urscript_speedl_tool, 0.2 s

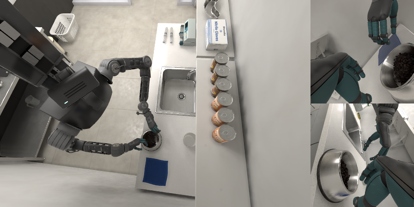R -187 1178 96, 58 77 -27, 62 -21 75, 42, tips 15 18 124, 21 75 125, 4 75 125, -12 76 122. L -75 1156 229, 50 81 -30, -14 41 90, 42, tips 15 -17 125, 21 -74 125, 4 -75 125, -13 -76 122. Base. Camera 1281, -7 93 36, 100 7 0

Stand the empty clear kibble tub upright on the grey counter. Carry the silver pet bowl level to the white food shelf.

speedl(in_tool([0.023, 0.025, 0.025, 0.04, -0.02, 0.12]), a=5) # right
rq_move(142) # right
set_thumb([0.000, 0.000, 0.000]) # right
set_index([0.000, 0.000, 0.000]) # right
set_middle([0.000, 0.000, 0.000]) # right
set_ring([0.000, 0.000, 0.000]) # right
speedl(in_tool([0.132, 0.039, -0.003, -0.07, -0.34, 0.72]), a=5) # left
rq_move(144) # left
set_thumb([0.000, 0.000, 0.000]) # left
set_index([0.000, 0.000, 0.000]) # left
set_middle([0.000, 0.000, 0.000]) # left
set_ring([0.000, 0.000, 0.000]) # left
set_base([0.000, 0.000, 0.00])
